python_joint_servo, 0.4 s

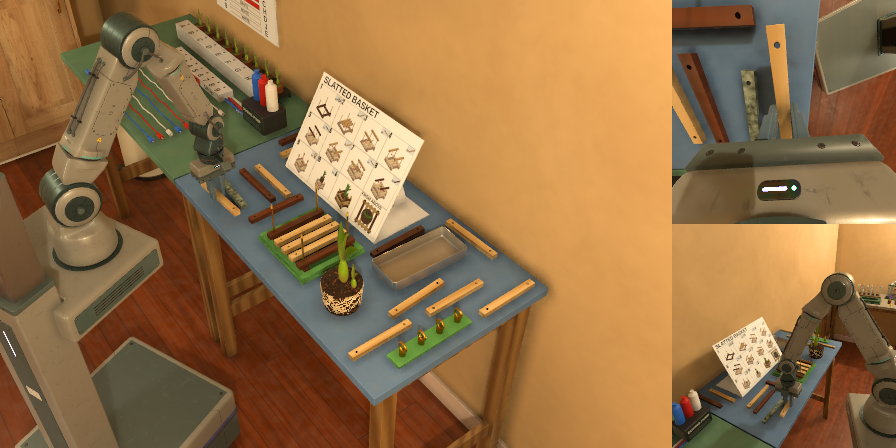R joints 24 29 11 129 -14 23 108, 430 -92 46, 0 0 -100, -95 32 0, 17. Torso joints 511. Base. Camera -698 -1194 1298, 63 40 -66, 53 -85 -2
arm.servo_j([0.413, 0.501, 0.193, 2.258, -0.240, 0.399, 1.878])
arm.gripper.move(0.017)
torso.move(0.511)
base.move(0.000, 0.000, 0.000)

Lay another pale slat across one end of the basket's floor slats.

arm.servo_j([0.641, 0.425, 0.278, 2.102, -0.191, 0.635, 1.680])
arm.gripper.move(0.000)
